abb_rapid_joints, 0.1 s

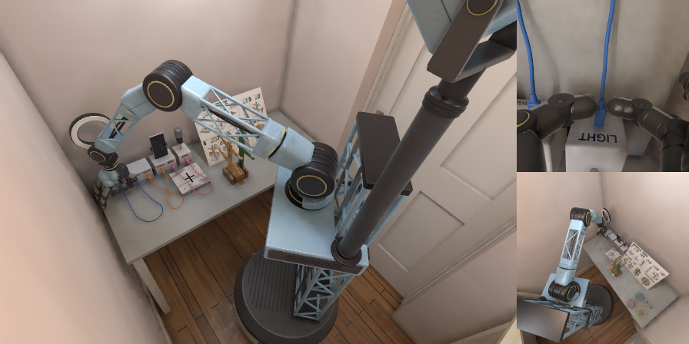R joints 7 63 4 78 -9 37 -48, 859 -69 843, 5 -3 -100, 65 76 1, 10, tips 0 -19 158, 30 95 176, 0 14 160, -30 95 177. Torso joints 618. Camera 181 620 1902, 6 -66 -74, -98 -16 7
MoveAbsJ [7.1,62.7,4.3,78.2,-8.9,36.5,-48.0], vmax, fine, tool0;
g_MoveTo 9.6;
Set_thumb [0.0,-18.6,157.6];
Set_index [30.3,94.6,175.9];
Set_middle [0.0,14.4,160.4];
Set_ring [-30.3,94.8,176.5];
Set_torso [618.0];

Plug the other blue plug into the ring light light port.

MoveAbsJ [7.4,58.3,4.4,84.2,-8.9,34.9,-47.8], vmax, fine, tool0;
g_MoveTo 14.6;
Set_thumb [0.0,-20.3,157.6];
Set_index [30.3,102.6,171.9];
Set_middle [0.0,16.4,160.6];
Set_ring [-30.3,103.8,171.5];
